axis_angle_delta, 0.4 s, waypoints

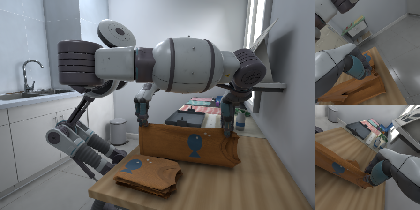R 682 -541 147, 1 1 -100, 28 96 1, 0, tips 21 44 153, 30 64 155, 7 64 154. L 369 -447 148, -1 -2 -100, 29 96 -2, 0, tips 20 -48 153, 30 -62 155, 7 -63 154. Base. Camera 430 -1160 358, 0 98 -19, 100 1 1

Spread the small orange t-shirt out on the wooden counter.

right position: 0.6 2.0 -1.3; rotation: -0.97 0.24 0.01 1.7; thumb: 0.4 3.6 -1.6; index: -0.2 -2.6 -1.2; middle: 0.0 -1.1 -0.6
left position: 0.6 2.1 -1.4; rotation: -0.96 0.27 -0.01 2.3; thumb: 0.6 -3.5 -1.6; index: -0.1 2.4 -1.2; middle: 0.0 1.1 -0.6
